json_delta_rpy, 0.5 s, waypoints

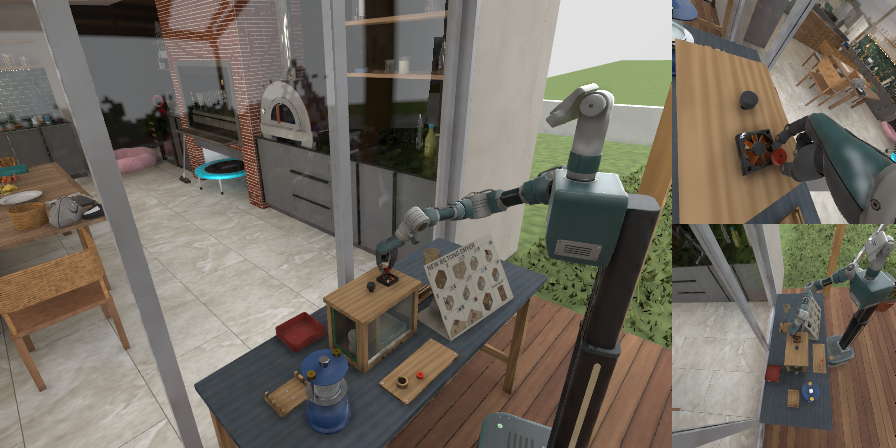R 604 40 1026, 2 -1 -100, 91 42 1, 1, tips 3 36 124, 29 59 125, 6 45 69, -10 42 62, -22 40 56. Base. Camera 178 1203 1803, 43 -79 -43, -89 -46 -5

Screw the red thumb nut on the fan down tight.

{"arm": {"position": {"x": 0.0, "y": -0.2, "z": 0.0}, "grip": 0.00, "thumb": {"thumb_x": 9.9, "thumb_y": 5.1, "thumb_z": -1.0}, "index": {"index_x": -8.0, "index_y": -6.3, "index_z": -2.4}, "middle": {"middle_x": 0.0, "middle_y": -0.1, "middle_z": -0.8}, "little": {"little_x": 0.2, "little_y": 0.0, "little_z": 0.1}}, "base": {"forward": 0.1, "left": 0.1, "turn_left": 0.0}}
